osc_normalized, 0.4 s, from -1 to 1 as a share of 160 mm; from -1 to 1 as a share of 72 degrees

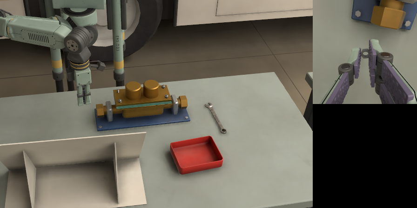R 563 38 87, -1 0 -100, 94 34 -1, 12. Base. Camera 1814 242 1130, -76 3 -65, 2 100 3

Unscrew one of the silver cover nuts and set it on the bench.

[-0.002, -0.007, -0.354, -0.001, 0.003, -0.138, 0.93, 0.000, 0.000, 0.000]
